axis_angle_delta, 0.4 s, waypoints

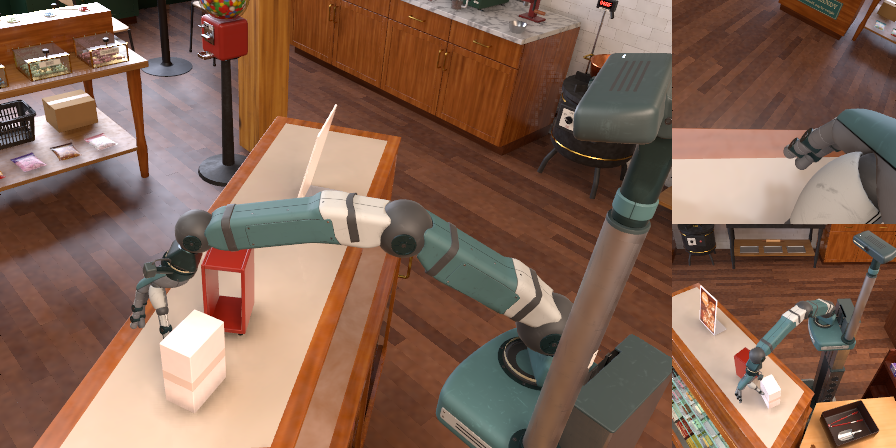R 559 539 1345, -33 32 -89, 94 7 -33, 96, tips 15 -12 123, 21 106 124, 4 106 125. Camera -296 920 2242, 58 -57 -57, -66 -74 7

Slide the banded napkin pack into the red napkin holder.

position: -1.9 -2.2 6.3; rotation: 0.25 -0.72 0.65 3.6; thumb: 0.0 0.0 0.0; index: 0.0 0.0 0.0
